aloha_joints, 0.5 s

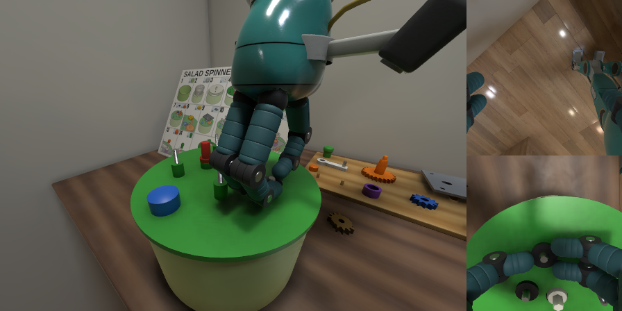R joints 109 56 -90 129 99 -73 -29, 321 -94 119, -1 -1 -100, -52 85 0, 14, tips 0 -17 129, 12 14 131, -12 14 131. L joints 90 128 -55 127 -56 101 -63, 233 419 302, 1 0 -100, -1 -100 0, 112, tips 0 65 146, 12 -64 147, -12 -64 147. Torso joints 478. Base. Head -14 24. Camera 198 -22 215, 89 -22 -41, -24 -97 0
[1.574, 2.228, -0.967, 2.210, -0.973, 1.761, -1.105, 0.89, 0.000, 0.065, 0.146, 0.012, -0.064, 0.147, -0.012, -0.064, 0.147, 1.898, 0.974, -1.575, 2.245, 1.730, -1.277, -0.498, 0.11, 0.000, -0.017, 0.129, 0.012, 0.014, 0.131, -0.012, 0.014, 0.131, 0.478, 0.000, 0.000, 0.000, -0.244, 0.421]

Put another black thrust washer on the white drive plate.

[1.574, 2.228, -0.967, 2.210, -0.973, 1.761, -1.105, 0.89, 0.000, 0.066, 0.146, 0.012, -0.064, 0.147, -0.012, -0.065, 0.147, 1.892, 0.971, -1.579, 2.245, 1.722, -1.274, -0.496, 0.11, 0.000, -0.018, 0.130, 0.012, 0.014, 0.131, -0.012, 0.015, 0.131, 0.478, 0.000, 0.000, 0.000, -0.244, 0.421]
